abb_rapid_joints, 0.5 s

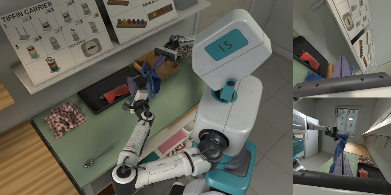R joints 93 71 -111 85 4 71 -108, 476 -225 1000, 9 99 -8, 100 -9 0, 2. L joints 93 47 -102 129 -15 -37 -7, 514 -22 1071, 69 -72 -2, -24 -25 94, 2. Torso joints 290. Base. Camera 51 764 1942, 29 -61 -74, -90 -43 0
T_ROB_R: MoveAbsJ [93.2,70.6,-111.3,84.6,4.1,71.1,-107.7], vmax, fine, tool0;
T_ROB_R: g_MoveTo 2.4;
T_ROB_L: MoveAbsJ [92.8,47.1,-101.7,129.2,-14.8,-36.7,-7.0], vmax, fine, tool0;
T_ROB_L: g_MoveTo 2.1;
Set_torso [290.3];
Set_base [0.0,0.0,0.0];

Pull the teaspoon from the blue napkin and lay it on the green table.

T_ROB_R: MoveAbsJ [92.9,71.5,-111.7,82.8,3.0,73.1,-107.8], vmax, fine, tool0;
T_ROB_R: g_MoveTo 0.0;
T_ROB_L: MoveAbsJ [92.6,48.3,-101.1,129.4,-15.4,-38.6,-6.7], vmax, fine, tool0;
T_ROB_L: g_MoveTo 0.0;
